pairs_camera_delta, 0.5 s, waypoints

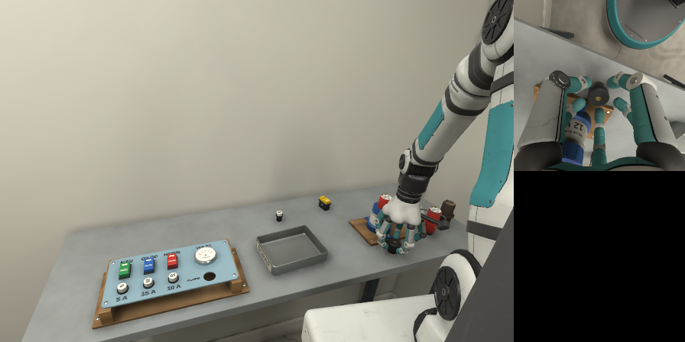R 399 205 831, -2 89 45, -97 -13 22, 50, tips 0 -33 146, 31 -10 147, 19 26 146, -19 27 147, -31 -10 147. Base. Camera 590, 2 -89 -46

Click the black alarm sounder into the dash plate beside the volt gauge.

position x=+0 y=+0 z=+0 grip=-20 thumb thumb_x=+0 thumb_y=+11 thumb_z=+0 index index_x=-11 index_y=+3 index_z=+0 middle middle_x=-7 middle_y=-9 middle_z=+0 ring ring_x=+7 ring_y=-10 ring_z=+0 little little_x=+11 little_y=+3 little_z=+0 | base forward=+0 left=+0 turn_left=+0.0
